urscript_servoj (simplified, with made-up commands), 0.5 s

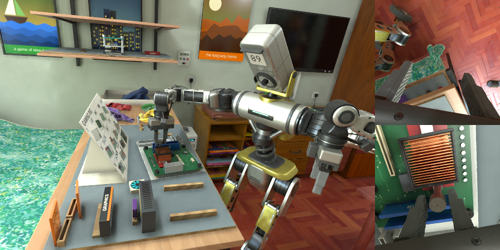R joints 72 71 -66 114 -92 99 150, 386 -322 107, 0 0 -100, 95 -30 0, 30. L joints 112 80 -86 131 -69 107 -13, 290 300 208, 0 0 -100, 92 38 0, 71. Torso joints 404. Base. Camera 937 411 558, -65 -66 -36, -73 68 8
right: servoj([1.2643, 1.2385, -1.1516, 1.9980, -1.6075, 1.7295, 2.6109])
right: rq_move(185)
left: servoj([1.9615, 1.3953, -1.4960, 2.2900, -1.2094, 1.8644, -0.2284])
left: rq_move(91)
set_torso([0.404])
set_base([0.000, 0.000, 0.0000])

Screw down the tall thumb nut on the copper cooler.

right: servoj([1.2522, 1.2330, -1.1341, 1.9956, -1.6111, 1.7372, 1.8903])
right: rq_move(194)
set_base([0.000, 0.000, -0.0004])
